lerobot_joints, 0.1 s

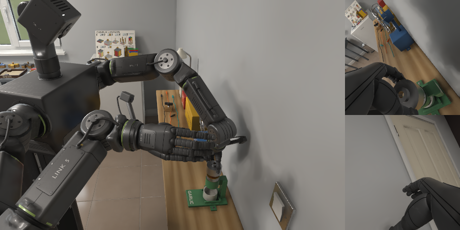R joints 65 59 -47 136 12 -75 129, 541 -183 500, 80 55 -24, 60 -71 38, 81, tips 13 -10 103, 18 89 104, 3 90 105, -11 90 102, -24 88 86. L joints 107 5 -141 66 124 -79 163, 570 121 165, 13 -19 -97, 48 -85 23, 51, tips 13 -5 104, 20 -69 105, 5 -69 105, -9 -36 47, -18 -35 43. Torso joints 871. Base. Camera 597 -603 791, -22 84 -50, 97 26 1
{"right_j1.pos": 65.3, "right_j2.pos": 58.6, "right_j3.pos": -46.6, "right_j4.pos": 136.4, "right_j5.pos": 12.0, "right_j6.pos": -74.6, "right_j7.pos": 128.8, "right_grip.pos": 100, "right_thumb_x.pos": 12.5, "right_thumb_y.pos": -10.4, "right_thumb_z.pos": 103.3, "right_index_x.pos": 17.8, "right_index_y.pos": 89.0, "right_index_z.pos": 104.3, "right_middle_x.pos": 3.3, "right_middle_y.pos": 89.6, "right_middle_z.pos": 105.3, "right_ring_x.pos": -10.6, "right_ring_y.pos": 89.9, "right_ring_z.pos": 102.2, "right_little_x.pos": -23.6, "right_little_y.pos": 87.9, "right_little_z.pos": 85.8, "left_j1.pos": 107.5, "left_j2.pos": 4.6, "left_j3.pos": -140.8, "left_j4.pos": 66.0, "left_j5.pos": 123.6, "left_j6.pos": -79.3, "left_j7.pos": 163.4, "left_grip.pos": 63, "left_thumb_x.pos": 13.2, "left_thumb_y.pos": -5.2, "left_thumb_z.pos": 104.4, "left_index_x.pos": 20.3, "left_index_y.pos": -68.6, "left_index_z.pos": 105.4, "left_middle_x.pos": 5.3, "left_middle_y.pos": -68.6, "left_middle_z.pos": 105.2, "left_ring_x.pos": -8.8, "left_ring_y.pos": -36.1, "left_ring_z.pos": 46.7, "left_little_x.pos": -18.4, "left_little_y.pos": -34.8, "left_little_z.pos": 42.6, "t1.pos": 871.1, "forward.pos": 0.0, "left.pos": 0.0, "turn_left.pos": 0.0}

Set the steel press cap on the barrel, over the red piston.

{"right_j1.pos": 65.3, "right_j2.pos": 58.6, "right_j3.pos": -46.6, "right_j4.pos": 136.5, "right_j5.pos": 11.9, "right_j6.pos": -74.6, "right_j7.pos": 128.9, "right_grip.pos": 100, "right_thumb_x.pos": 12.5, "right_thumb_y.pos": -10.3, "right_thumb_z.pos": 103.3, "right_index_x.pos": 17.8, "right_index_y.pos": 89.0, "right_index_z.pos": 104.3, "right_middle_x.pos": 3.3, "right_middle_y.pos": 89.6, "right_middle_z.pos": 105.3, "right_ring_x.pos": -10.6, "right_ring_y.pos": 89.9, "right_ring_z.pos": 102.2, "right_little_x.pos": -23.6, "right_little_y.pos": 87.8, "right_little_z.pos": 85.8, "left_j1.pos": 105.9, "left_j2.pos": 4.3, "left_j3.pos": -141.2, "left_j4.pos": 65.3, "left_j5.pos": 122.8, "left_j6.pos": -78.4, "left_j7.pos": 163.8, "left_grip.pos": 45, "left_thumb_x.pos": 14.4, "left_thumb_y.pos": -24.2, "left_thumb_z.pos": 102.5, "left_index_x.pos": 19.1, "left_index_y.pos": -57.7, "left_index_z.pos": 104.3, "left_middle_x.pos": 5.3, "left_middle_y.pos": -58.8, "left_middle_z.pos": 103.2, "left_ring_x.pos": -9.1, "left_ring_y.pos": -35.6, "left_ring_z.pos": 46.5, "left_little_x.pos": -18.1, "left_little_y.pos": -34.8, "left_little_z.pos": 42.5, "t1.pos": 871.1, "forward.pos": 0.0, "left.pos": 0.0, "turn_left.pos": 0.0}
